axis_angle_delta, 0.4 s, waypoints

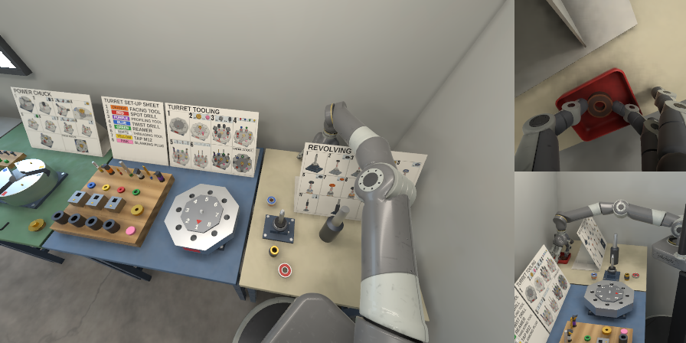R 665 467 878, 0 0 -100, -10 100 0, 40, tips 0 -34 175, 30 95 176, 0 30 178, -30 100 175. Base. Head 46 52. Camera -8 211 1636, 43 44 -79, 72 -70 0

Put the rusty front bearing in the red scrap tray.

position: 0.0 0.0 1.0; gripper: 4.7; thumb: 0.0 -0.4 0.0; index: 0.0 0.1 0.0; middle: 0.0 0.4 0.0; ring: 0.0 0.0 0.0
base: 0.0 0.0 0.0
